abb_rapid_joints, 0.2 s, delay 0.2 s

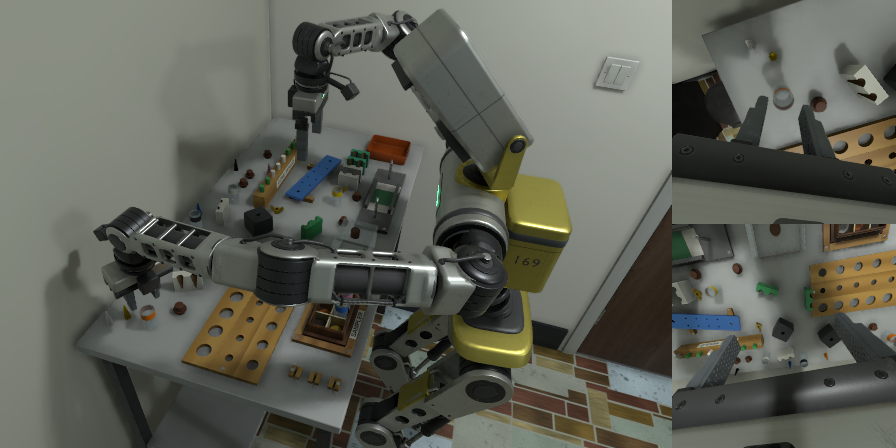R joints 133 25 -102 91 -52 97 -116, 395 -79 313, 0 0 -100, 0 100 0, 110. L joints 101 24 -119 44 -61 70 -20, 641 248 95, 17 -12 -98, -56 -83 0, 37. Torso joints 385. Base. Camera 179 792 833, 13 -76 -64, -97 -22 6
T_ROB_R: MoveAbsJ [132.5,24.7,-101.6,90.6,-51.7,97.0,-115.7], vmax, fine, tool0;
T_ROB_R: g_MoveTo 110.0;
T_ROB_L: MoveAbsJ [101.3,24.2,-119.2,43.6,-60.7,70.1,-20.2], vmax, fine, tool0;
T_ROB_L: g_MoveTo 37.3;
Set_torso [385.4];
Set_base [0.0,0.0,0.0];

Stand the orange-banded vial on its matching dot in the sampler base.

T_ROB_L: MoveAbsJ [96.4,21.9,-118.7,39.6,-61.1,67.0,-21.7], vmax, fine, tool0;
